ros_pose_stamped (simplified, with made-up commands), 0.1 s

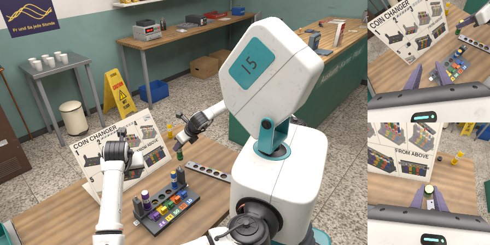R 538 -215 126, 56 -16 -81, -22 -97 3, 28. L 528 129 246, 39 -43 -82, -75 -66 -1, 45. Base. Camera -29 600 878, 46 -71 -53, -86 -51 -6
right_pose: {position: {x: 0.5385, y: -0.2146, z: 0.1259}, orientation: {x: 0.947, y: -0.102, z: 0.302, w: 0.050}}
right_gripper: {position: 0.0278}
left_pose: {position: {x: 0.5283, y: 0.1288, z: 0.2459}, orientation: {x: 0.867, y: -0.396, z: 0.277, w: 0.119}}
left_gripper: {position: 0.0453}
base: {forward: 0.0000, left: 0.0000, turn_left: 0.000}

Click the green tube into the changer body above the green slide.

right_pose: {position: {x: 0.5311, y: -0.1601, z: 0.1319}, orientation: {x: 0.951, y: -0.025, z: 0.308, w: 0.028}}
right_gripper: {position: 0.0002}
left_pose: {position: {x: 0.5281, y: 0.1288, z: 0.2461}, orientation: {x: 0.867, y: -0.397, z: 0.277, w: 0.119}}
